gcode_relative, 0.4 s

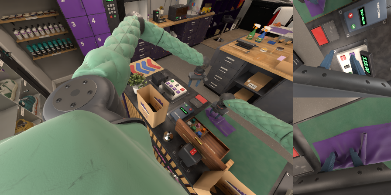R 834 125 903, 0 -3 -100, -11 -99 3, 46. L 794 379 1072, 0 0 -100, -82 57 0, 51. Base. Head 55 50. Camera 112 69 1696, 36 52 -77, 82 -57 -1

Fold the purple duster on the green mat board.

T1 G91 G1 X1.0 Y8.1 Z0.1 A0.0 B0.1 C0.0 S60.1
